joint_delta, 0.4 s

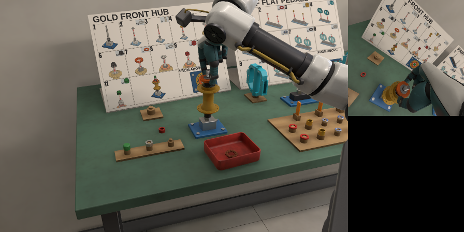R joints 12 28 108 1 -94 48, 456 -431 150, 0 0 -100, 69 -72 0, 22, tips 14 21 125, 15 72 125, 7 44 66, -10 42 59, -21 40 54. Torso joints 457. Base. Camera 164 245 458, 44 -75 -50, -87 -49 -4

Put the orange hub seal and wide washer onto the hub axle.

R492491488491519501485t501506499i501495499m500500500r500500500l500500500 B500500500
